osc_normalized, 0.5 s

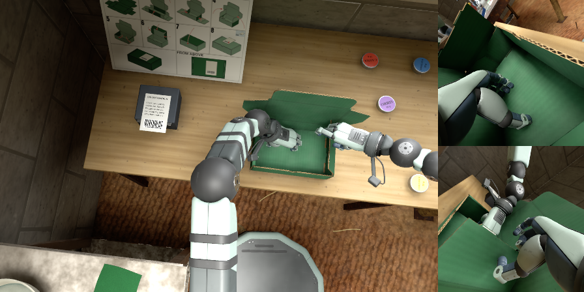R 516 -82 129, 18 37 -91, 40 82 41, 31, tips 13 9 91, 13 70 91, 5 36 62, -8 34 55. L 522 17 14, 1 0 -100, 11 99 0, 58, tips 13 -4 104, 17 -75 105, 3 -74 105, -11 -75 102. Base. Camera 283 216 1040, 22 -1 -97, 1 -100 1

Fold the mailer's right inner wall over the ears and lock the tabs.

[-0.018, -0.196, 0.037, 0.029, -0.017, 0.000, 0.23, 0.000, 0.000, 0.000, 0.000, 0.000, 0.000, 0.000, 0.000, 0.000, 0.000, 0.000, 0.000, 0.000, 0.002, 0.000, 0.000, 0.000, 0.000, -0.50, 0.000, 0.000, 0.000, 0.000, 0.000, 0.000, 0.000, 0.000, 0.000, 0.000, 0.000, 0.000, 0.000, 0.000, 0.000]
